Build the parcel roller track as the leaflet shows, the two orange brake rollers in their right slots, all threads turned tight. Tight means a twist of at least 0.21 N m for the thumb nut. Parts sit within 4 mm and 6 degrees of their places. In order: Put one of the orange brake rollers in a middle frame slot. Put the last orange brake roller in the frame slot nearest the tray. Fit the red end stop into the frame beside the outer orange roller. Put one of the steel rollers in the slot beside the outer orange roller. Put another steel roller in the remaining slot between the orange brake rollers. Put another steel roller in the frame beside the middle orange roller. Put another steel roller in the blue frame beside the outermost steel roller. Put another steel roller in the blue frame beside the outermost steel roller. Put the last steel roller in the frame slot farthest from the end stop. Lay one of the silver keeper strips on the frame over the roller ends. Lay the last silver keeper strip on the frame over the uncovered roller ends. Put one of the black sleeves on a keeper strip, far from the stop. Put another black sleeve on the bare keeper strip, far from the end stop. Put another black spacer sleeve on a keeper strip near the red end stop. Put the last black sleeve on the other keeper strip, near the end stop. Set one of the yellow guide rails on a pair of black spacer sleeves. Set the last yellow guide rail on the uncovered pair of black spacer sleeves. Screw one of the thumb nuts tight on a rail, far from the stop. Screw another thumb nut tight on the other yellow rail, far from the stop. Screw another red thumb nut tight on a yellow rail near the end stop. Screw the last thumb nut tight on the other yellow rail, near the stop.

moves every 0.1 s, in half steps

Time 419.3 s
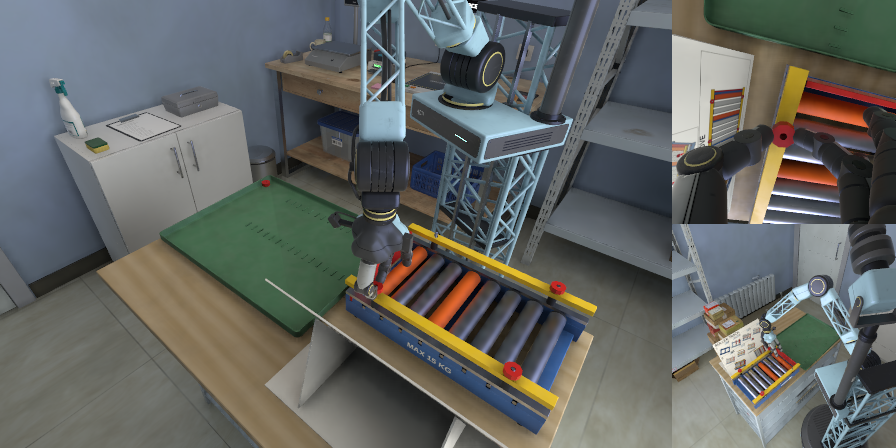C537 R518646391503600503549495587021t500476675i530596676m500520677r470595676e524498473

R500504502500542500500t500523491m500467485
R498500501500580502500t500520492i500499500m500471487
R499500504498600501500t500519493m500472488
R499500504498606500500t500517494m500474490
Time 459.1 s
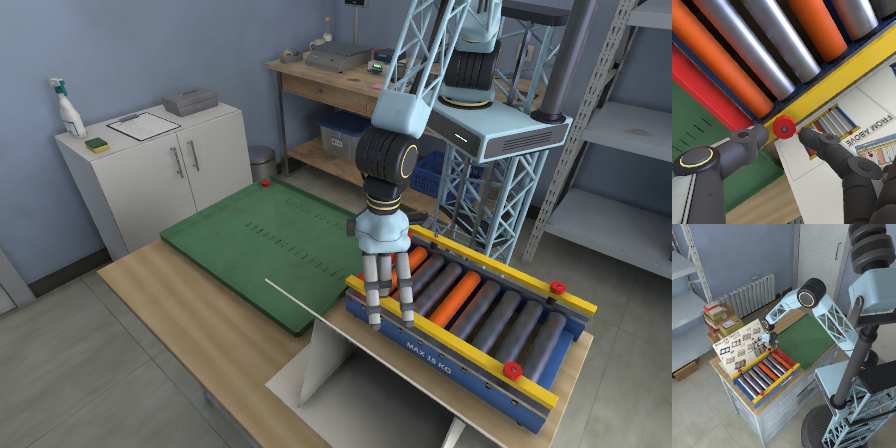C537 R518644391500600495522495403033t500471676i530625657m500527678r470625657e559488459

R498512500500398500500
R498504501500398498500
R498500500500396498500e448510520
R500500498502396499500
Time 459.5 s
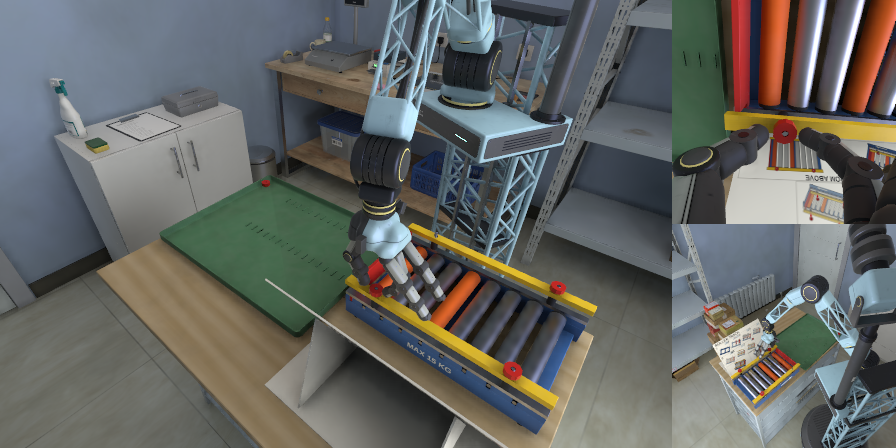C537 R518645391503600497585496447033t500471676i530625657m500527678r470625657e547490464

R500500498502396500500
R500500502500396500500
R500500502500396498500
R500500498502396500500
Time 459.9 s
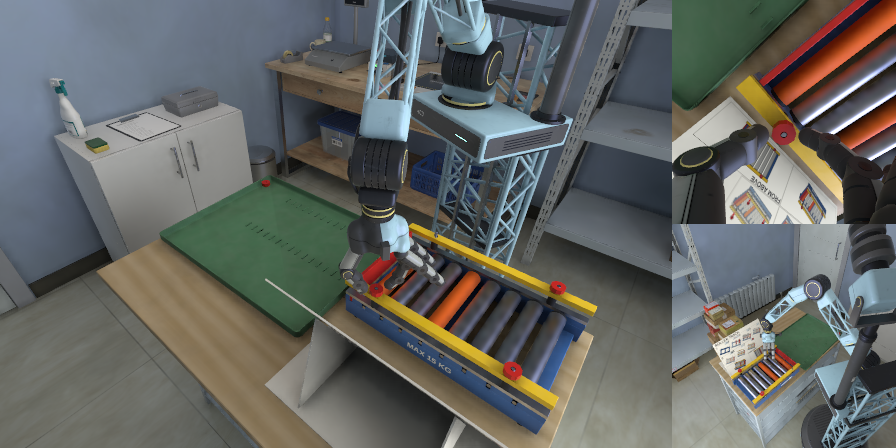C537 R518645391504600501597496524033t500471676i530625657m500527678r470625657e536493468

R500500498502396500500e467516510
R502500500502396500500
R500502500500414500500
R500510500500454500500
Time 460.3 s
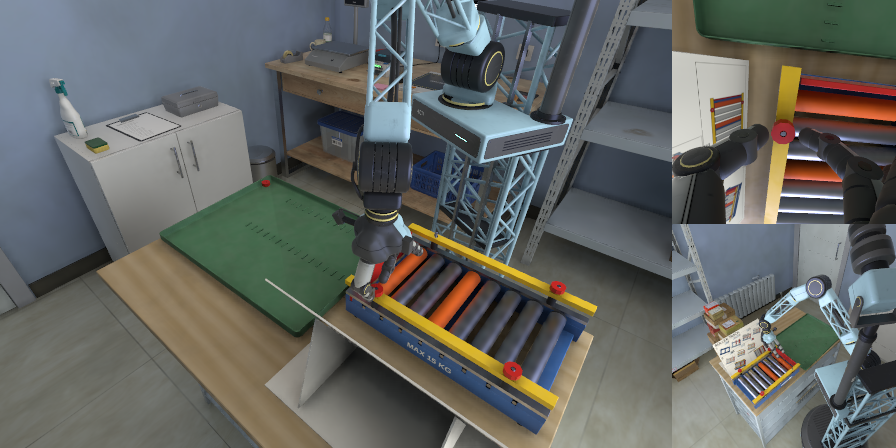C537 R518645391502600504560496580033t500471676i530625657m500527678r470625657e529496471

R500514500t500503500m500498500
Rt500506500m500494500
Rt500509500m500491500
Rt500505500m500496500
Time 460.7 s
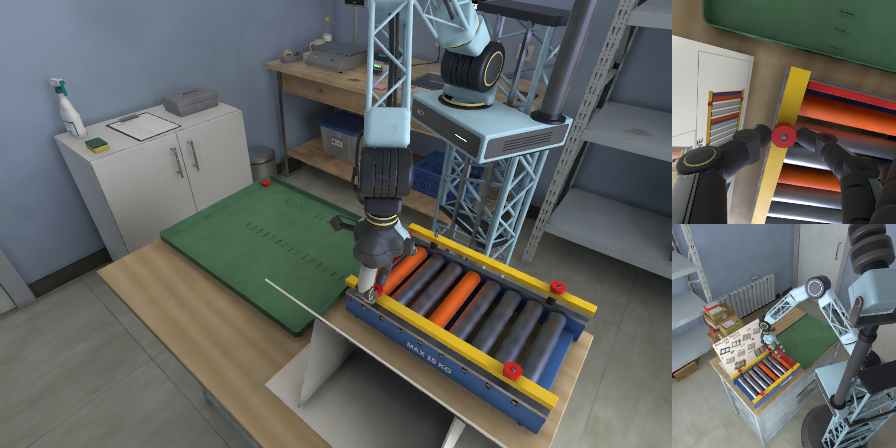C537 R518647391501600504549496587027t500474676i530625657m500524678r470625657e528497470

Rt500502499m500496499
Rt500513495i500495504m500480492r500497503
Rt500523490i500493506m500466483r500493506
Rt500527487i500493506m500460478r500493506
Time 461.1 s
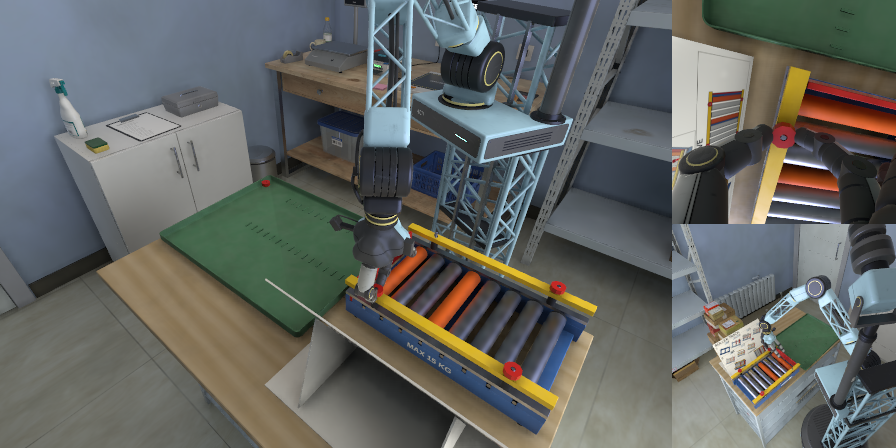C537 R518648391501600504550496587021t500476675i530620661m500521677r470620661e528497470

Ri500492506m500461479r500492506
Rt500527488i500492506m500460479r500492506
Ri500492506r500492506
Ri500492505r500492505
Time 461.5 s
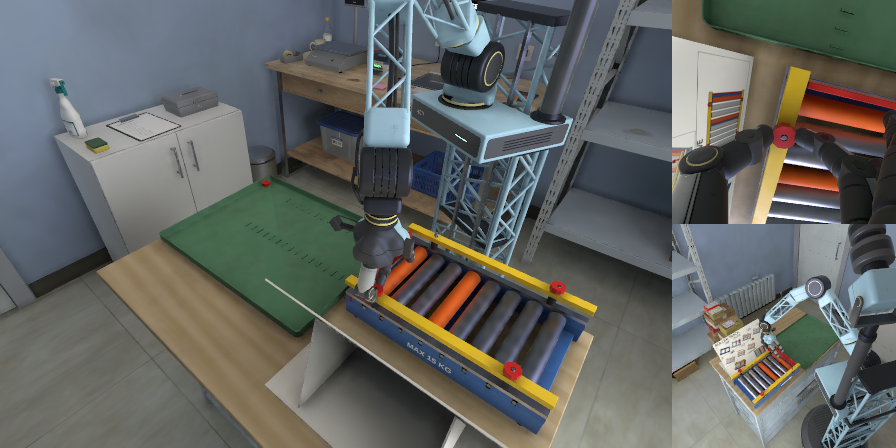C537 R518648391501600504550496587021t500477675i530611668m500521677r470611668e528497470

Ri500492505r500492505
Ri500492505r500494504
Ri500492505r500493504
R500496502
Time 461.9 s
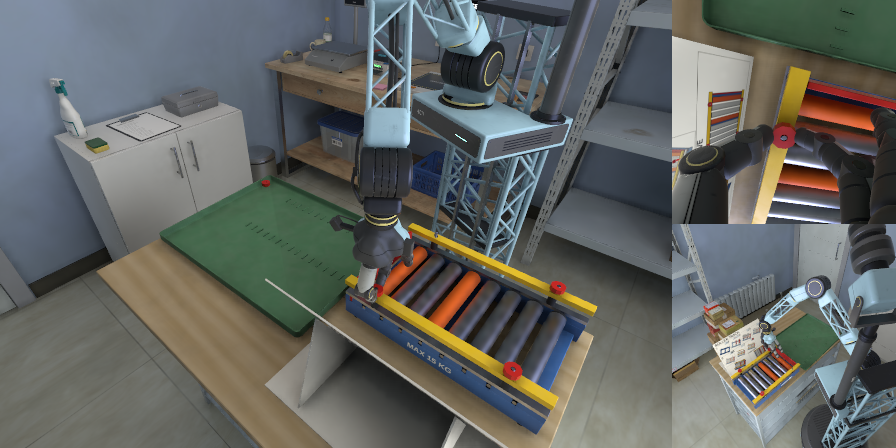C537 R518648391501600504550496587021t500477675i530601674m500521677r470602673e528497470

Rr500498501
Rr500498501
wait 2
R500496502500544500500
R500496502498582500500
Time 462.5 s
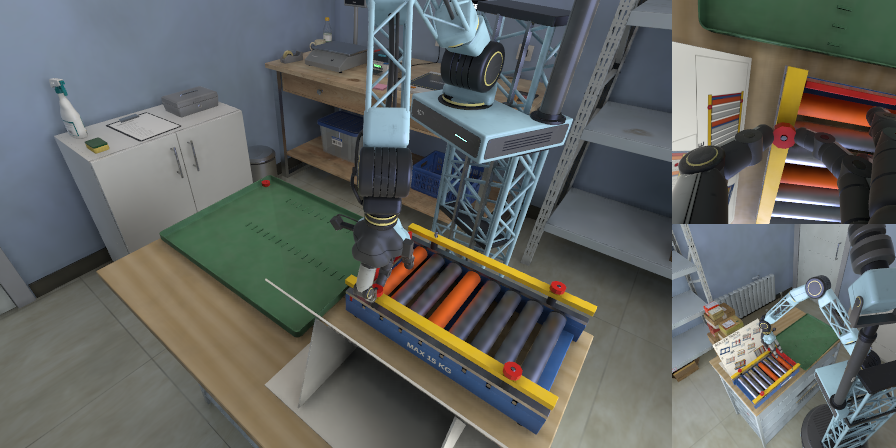C537 R518648391502600504560496580021t500477675i530599675m500521677r470600675e529497469

R500496502498564500500
R500496502500526500500
R500496502500506500500
hold
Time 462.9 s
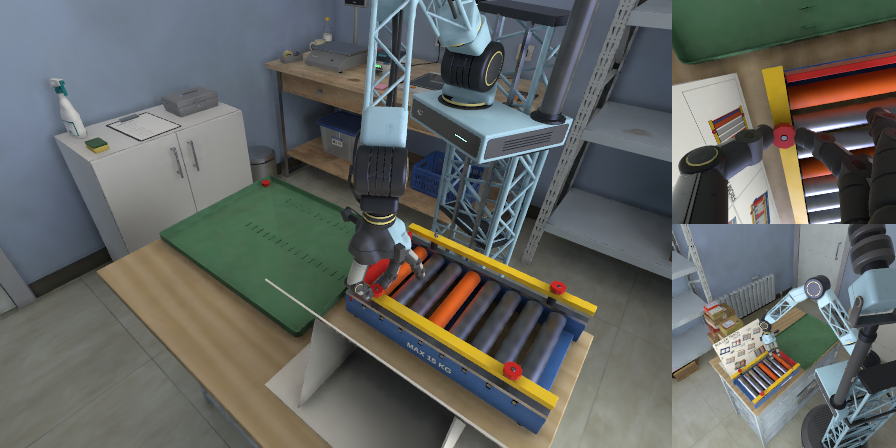C537 R518648391503600503580496559021t500477675i530599675m500521677r470600675e531495469

R500496502500506500500
R500496502500540500500e523490491
R500496502498580500500
R500496502498568500500
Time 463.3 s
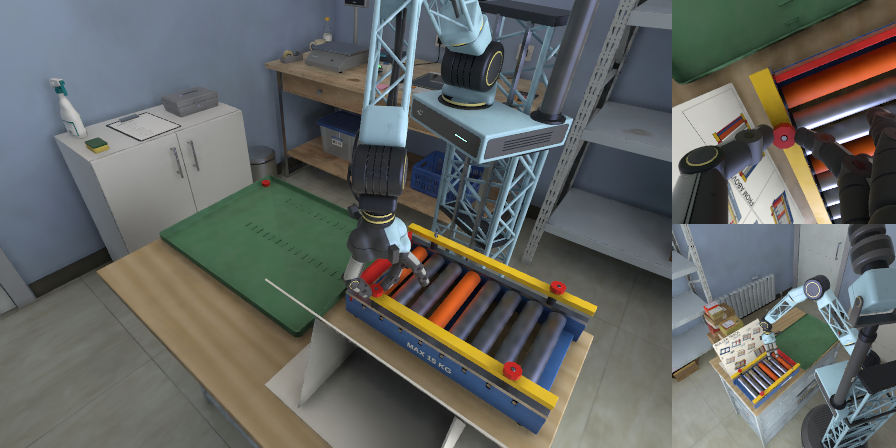C537 R518648391504600501594496534021t500477675i530599675m500521677r470600675e535494467

R500496502500530500500
hold
R500496500
hold
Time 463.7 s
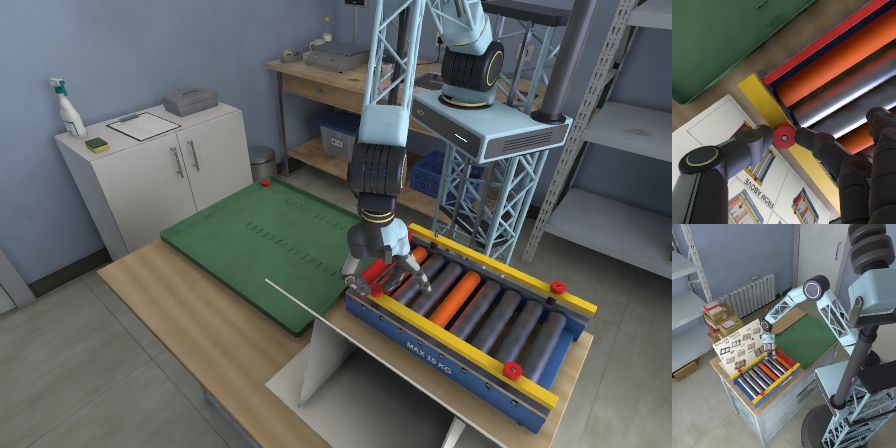C537 R518648391504600501597496522021t500477675i530599675m500521677r470600675e536494467

hold
Rt500517494m500474489r500499500
Rt500503499m500495499r500499500
Rt500499500m500501500r500501500
Rr500501500
Rt500499499m500500499
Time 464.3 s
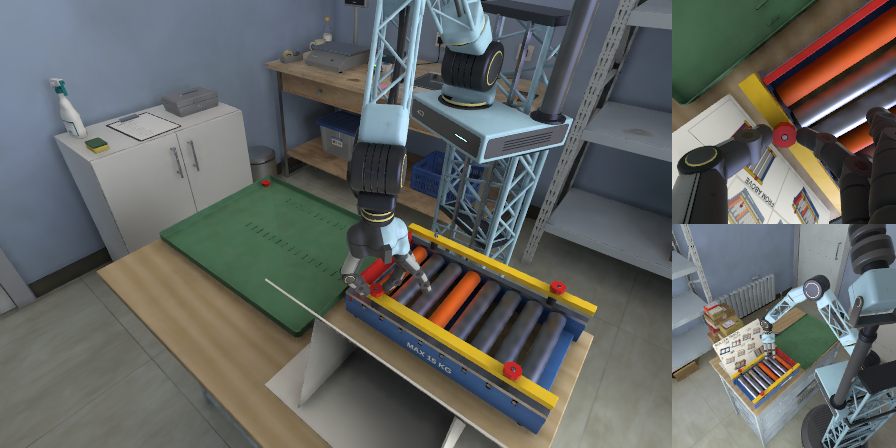C537 R518647391504600501598496521026t500475676i530599675m500524678r470600675e536493467

hold
Rt500497500m500502500
Rt500497500m500502500
hold
Ri500508495r500508495
R500500500500484500500i500515491m500501500r500514491
R502500500500442500500t500499500i500516490m500501500r500519487
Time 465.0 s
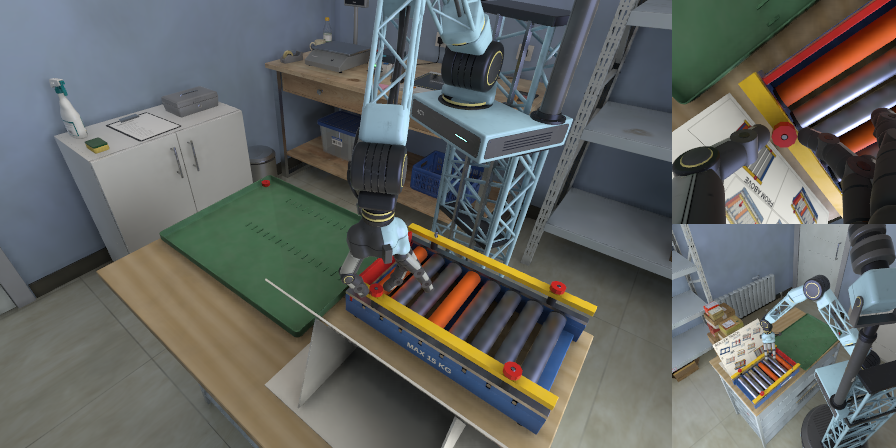C537 R518647391504600501597496526031t500472675i530606671m500526678r470606671e536493467

R502500500502408500500t500499501i500514490m500501500r500515489
R500500500502396500500i500509493r500511491
R500500500500406500500t500501500i500509492m500498500r500507494e472512512
R500500500500444500500t500505500m500494500
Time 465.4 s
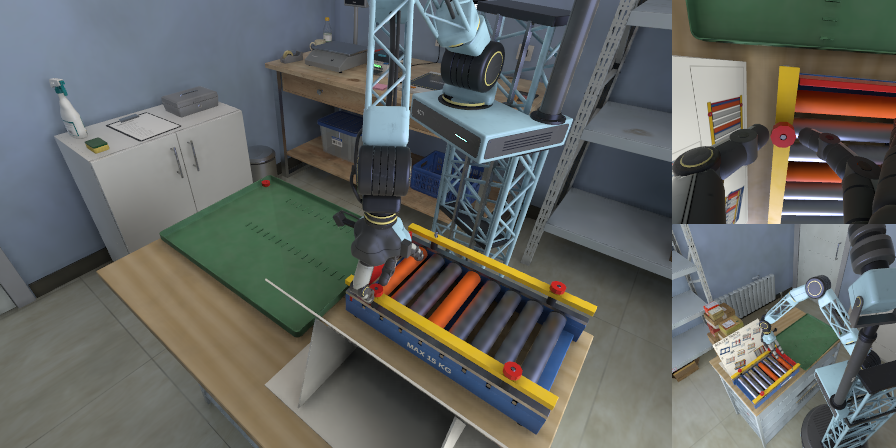C537 R518647391502600504556496583033t500471676i530621660m500527678r470622659e529496470

Rt500508500m500491500
Rt500505500m500495500r500501499
Rt500501500m500499500
Rt500511496i500502498m500483493r500497503
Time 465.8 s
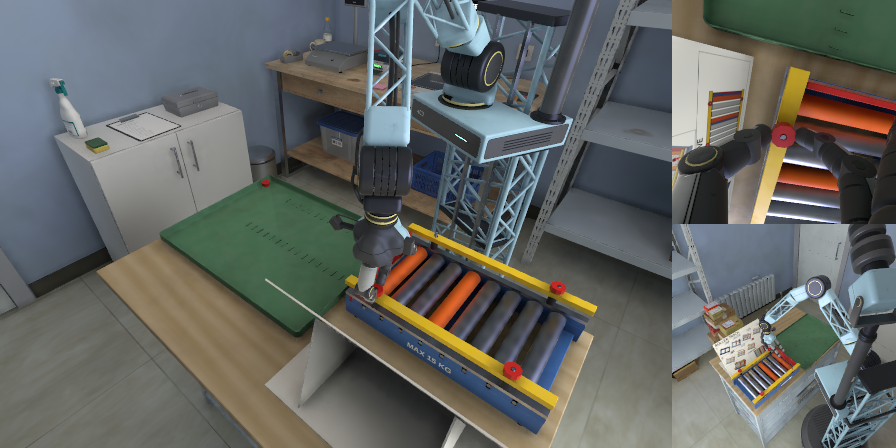C537 R518647391501600504549496587025t500474676i530620661m500522679r470624657e529497470

Rt500521491i500499501m500468485r500493506
Rt500528487i500495504m500459478
Ri500493505r500492506
Rt500528488i500492506r500492506
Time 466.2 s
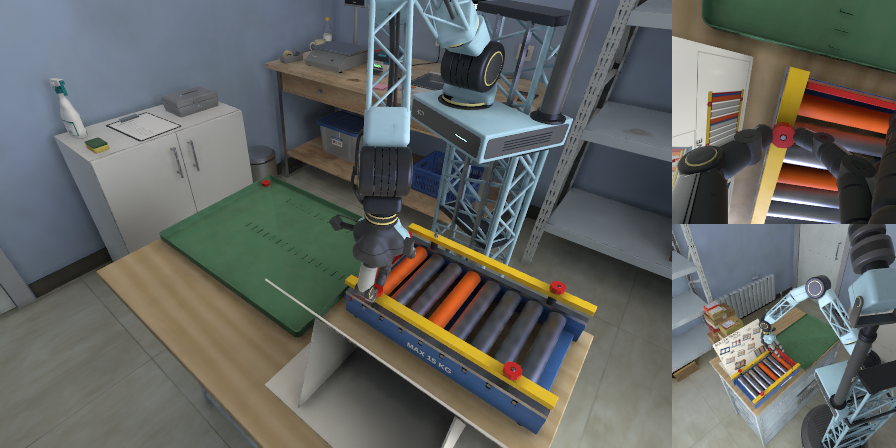C537 R518647391501600504550496587021t500476675i530615665m500520677r470617663e529497470

Rt500527488i500492505r500492506
Ri500492505r500492505
Rr500492505
R500498500500510500500i500494504r500492505
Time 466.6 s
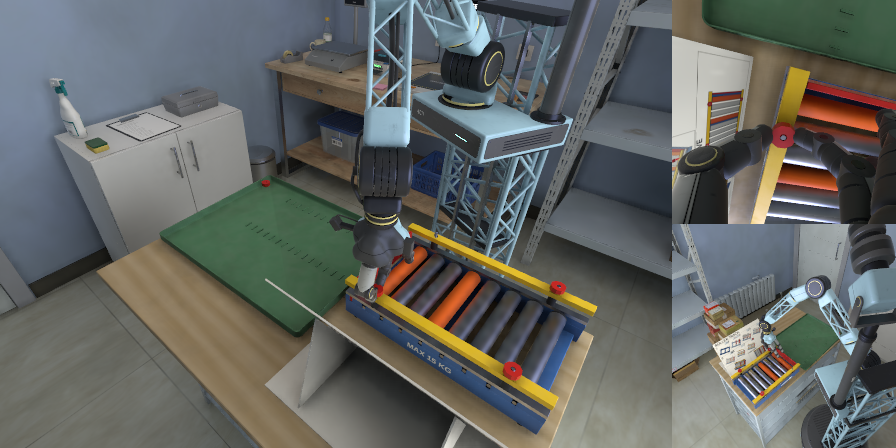C537 R518647391501600504550495587021t500476675i530606671m500520677r470607670e528497470

R500498500498548500500i500494503r500492505
R500498502498580500500
R500498502500560500500
R500498500500524500500i500497501r500498501
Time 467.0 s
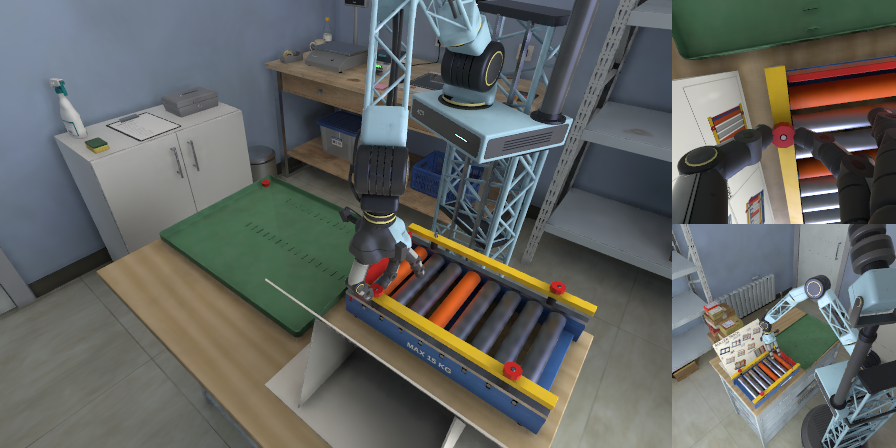C537 R518647391503600503579496561021t500476675i530600674m500520677r470600675e532495468

Ri500496502
hold
R500498502500508500500
R500498502500536500500i500498501r500499500
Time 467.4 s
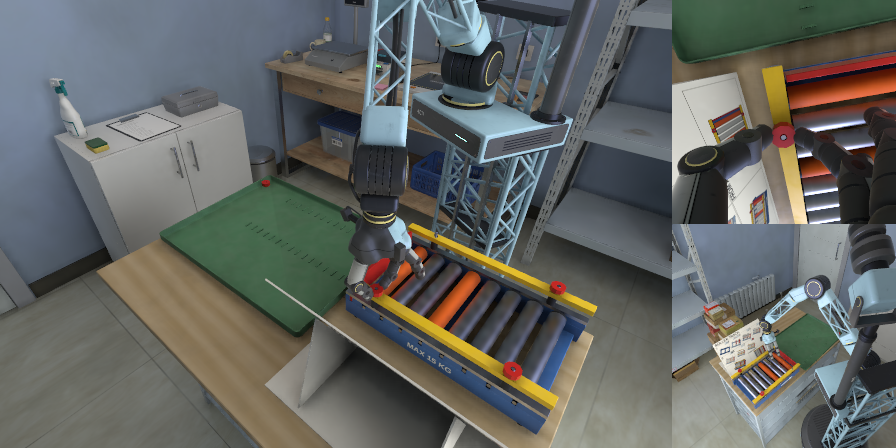C537 R518647391503600503581496559021t500476675i530596676m500521677r470599675e532495468

R500498502500560500500
R500498502500546500500
R500498500498520500500i500499500m500459478r500497501
hold
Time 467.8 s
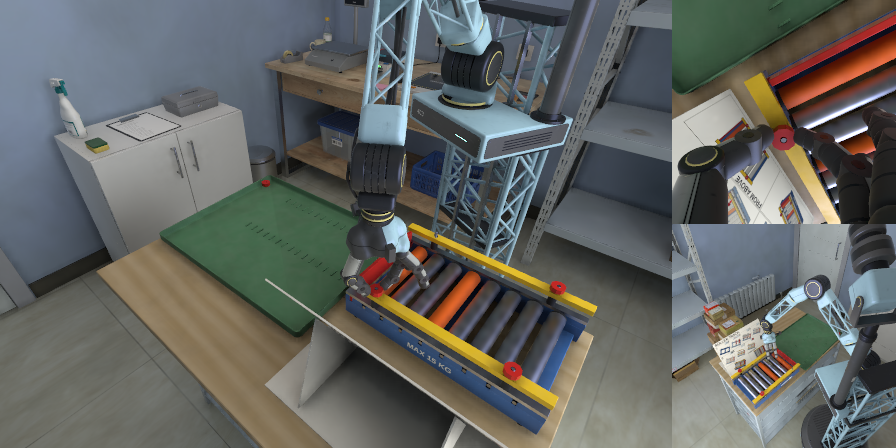C537 R518647392504600502594495534021t500477675i530595677m500521677r470597675e534494468

hold
Rt500520492m500468485
R501498494500500502500t500507498m500488496r500501500
Rt500499500m500500501
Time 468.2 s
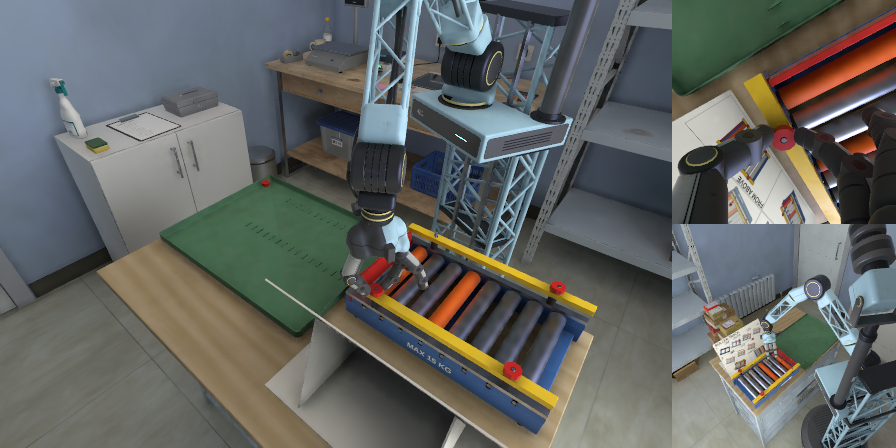C537 R518647392504600501594496533021t500477675i530594676m500521678r470595676e535494468

Rm500500499
Rt500499500m500500499
hold
R503500497t500497500m500501500
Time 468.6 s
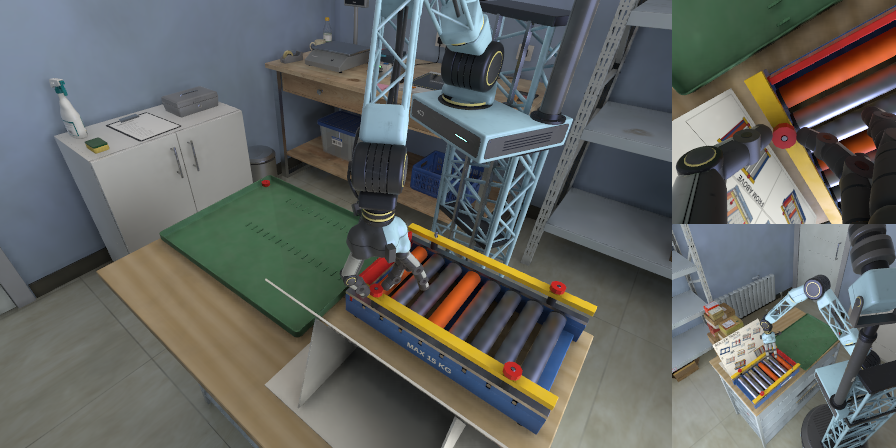C537 R518647391504600501594496533027t500474676i530594676m500524678r470596676e535494467

Rt500496499m500502499
hold
hold
R501500502500494500500t500501500i500506498m500501500r500505497
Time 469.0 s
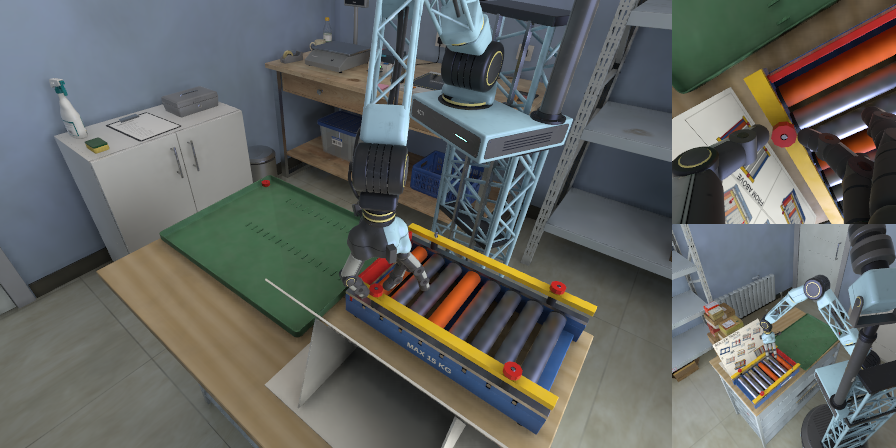C537 R518647391503600501594496533032t500471675i530594676m500526677r470596676e535494467

R502500500500460500500t500500501i500516491m500501501r500515491
R500500500502424500500i500520488m500501501r500520488e475512510
R498500501502408500500i500519487r500516490
R500498500502412499500i500517487m500499500r500516488
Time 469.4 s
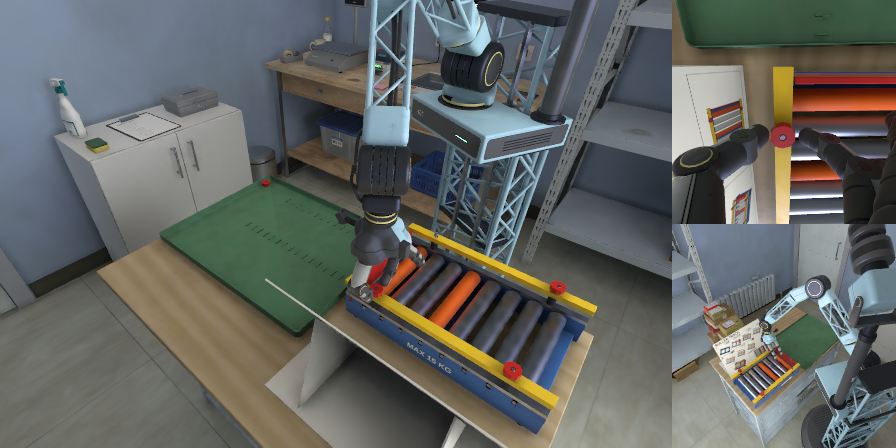C537 R518647391502600504562496578033t500471676i530616664m500527678r470616664e530496469

R500498500500446500500t500504500m500495500
R500500500500482500500t500508500m500492500
Rt500510500m500495500r500502498
R500500500t500501500m500499500
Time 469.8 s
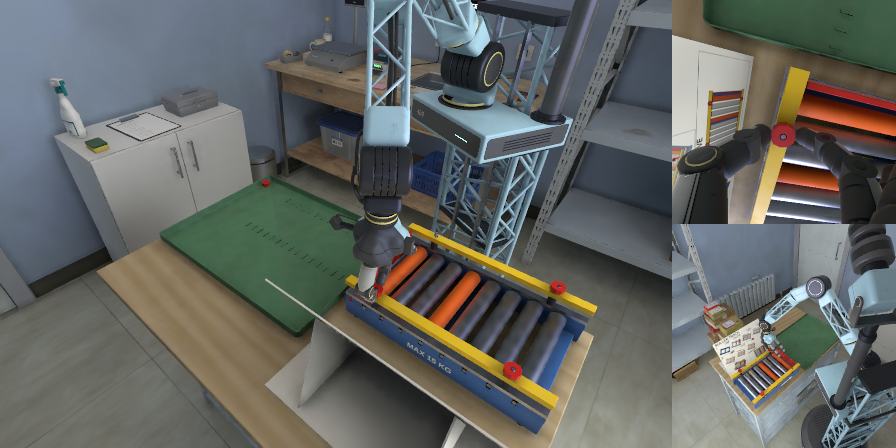C537 R518647391501600505549495587026t500474677i530624657m500523679r470624657e528497471

Rt500509496i500498503m500484494r500498501
Rt500519491i500495504m500468485r500494505
Rt500528487i500493506m500458478r500493506
Ri500492506m500460479r500492506
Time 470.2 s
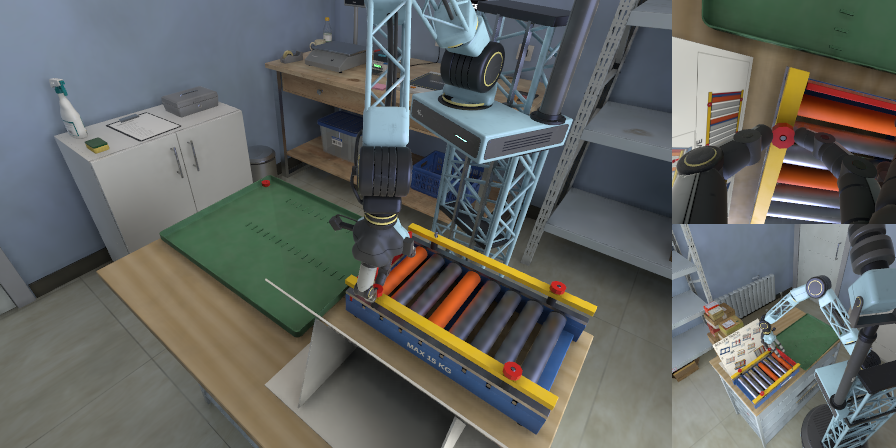C537 R518647391502600505550495587022t500475675i530619661m500521677r470619662e527497470

Ri500492506m500460479r500492506
Ri500492506r500492506
Ri500492505r500492505
Ri500492505r500492505
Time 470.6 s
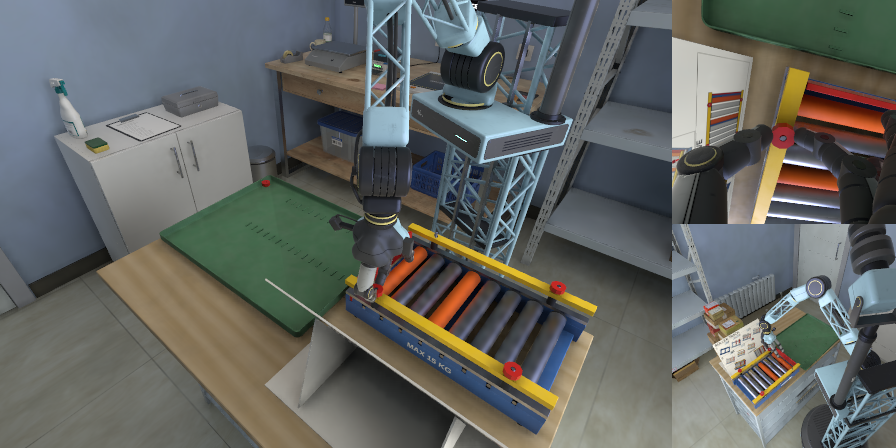C537 R518647391502600505550495587022t500475675i530609668m500521677r470608669e527497470

R502498500500506500500i500492505r500492505
R502498500498544500500i500492505r500492505e521490491
R502498500498580500500i500492504r500492504
R502498499498562500500i500492504
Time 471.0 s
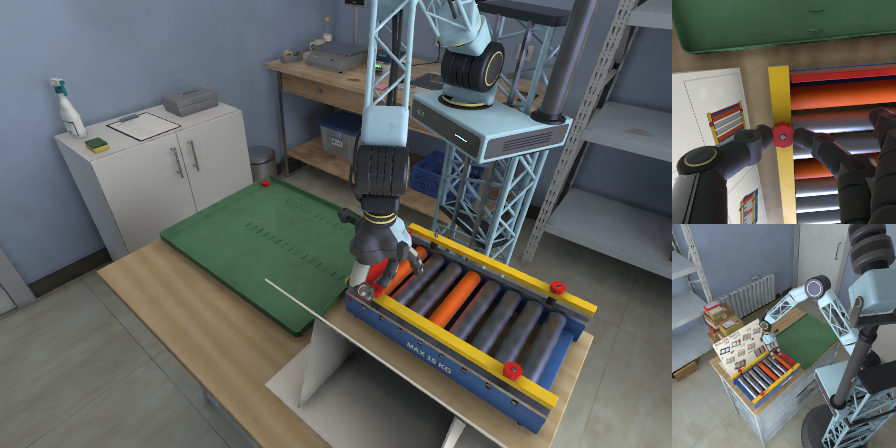C537 R519647391503600503574496567021t500476675i530601673m500520677r470600674e531496469

R500498500500524500500
Ri500496502r500497501
hold
Rt500522491m500468484
Rt500508497i500501500m500487495r500501500
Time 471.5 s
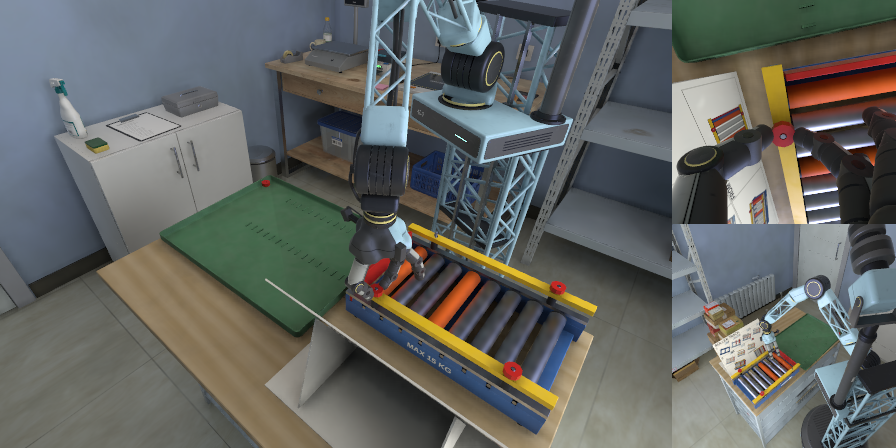C537 R519647391503600503580496560021t500476675i530595676m500520677r470595676e532495468

Rt500499500m500500501
Rm500501500
Rt500499500
Rm500500499
Rt500498500m500501500
Rt500497500m500502500
hold
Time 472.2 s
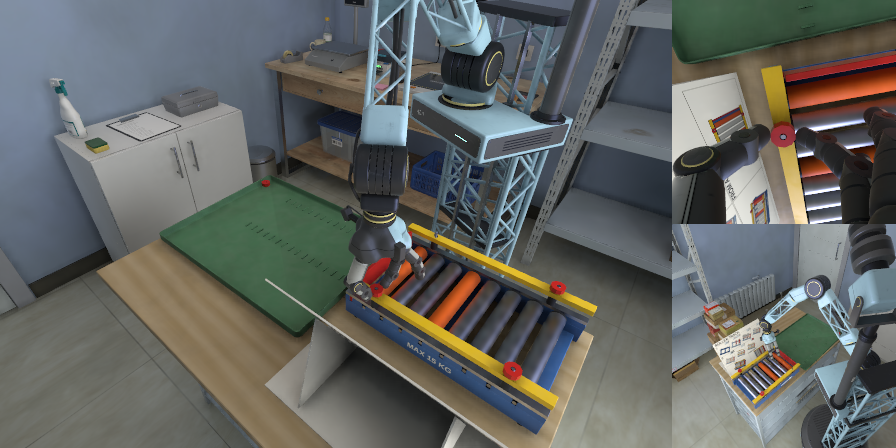C537 R519647391503600503580496559029t500472675i530596676m500524678r470597676e532495469

Rt500499500i500502499r500502499
R500500502500496500500i500515492m500503500r500515492
R500500502500460500500i500520487r500517490
R500500500500422500500i500524483m500499500r500524483
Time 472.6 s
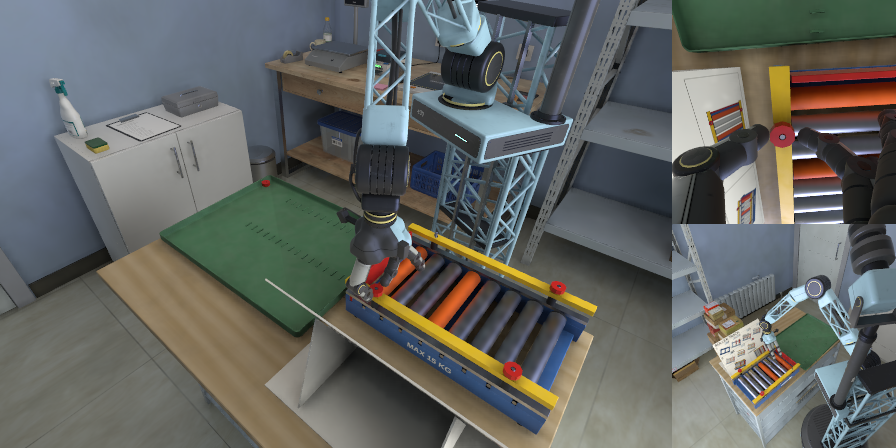C537 R519647391503600503572496569032t500471675i530608670m500526678r470608670e531496469

R500500500500434500500t500503500m500495500
Rt500507500
R502500500500496500500t500510500m500495500
Rt500501500m500496499r500501499
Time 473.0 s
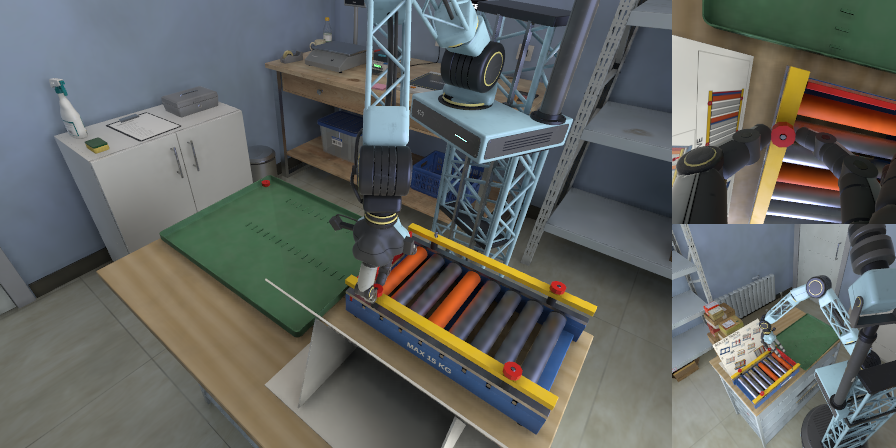C537 R518647391502600504549496587026t500474676i530624658m500523678r470624657e527497471

Rt500511496i500496503m500480492r500496504
Rt500521491i500493506m500465483r500493506
Rt500527487i500492506m500460478r500493506
Rt500526488i500492506m500461479r500492506
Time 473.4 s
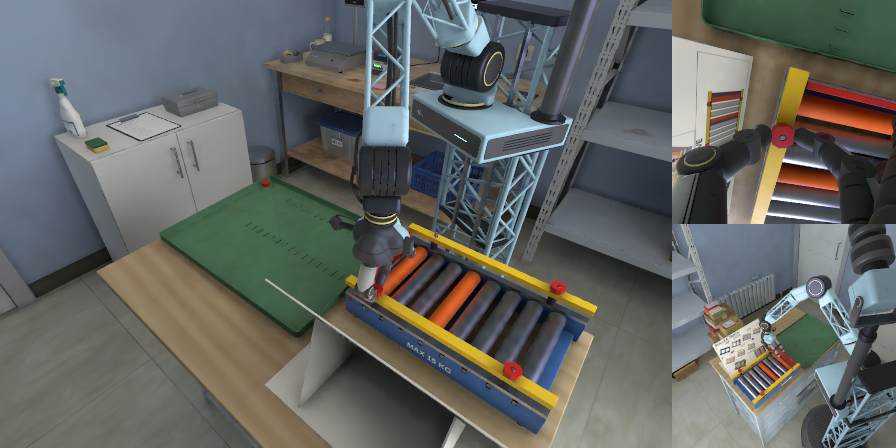C537 R518647391502600504550496587023t500475675i530617663m500521677r470618663e527497471

Rt500527488i500492506m500459479r500492506
Ri500492505r500492506
Ri500492505r500492505
Ri500492505r500492505
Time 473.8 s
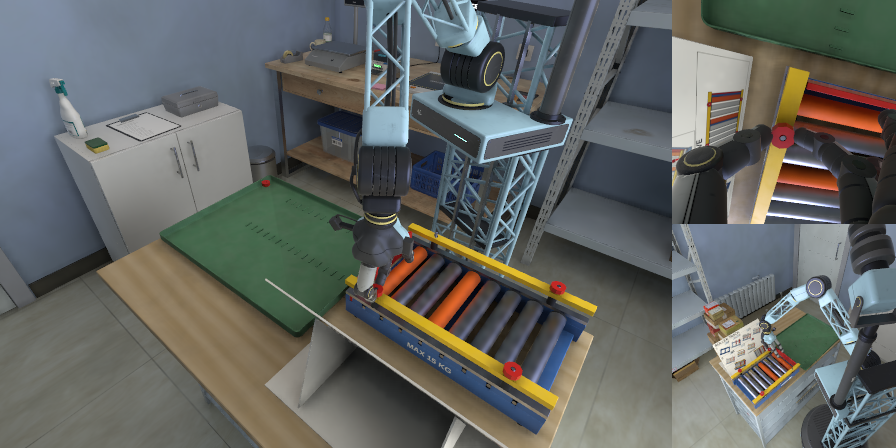C537 R518647391502600504550496587022t500475675i530607670m500521677r470608670e527497471

R502498500500502500500i500492505r500494504
R502498500500536500500i500492505r500493504
R502498500500576500500i500493504r500495502
R500498500500568500500e530486487
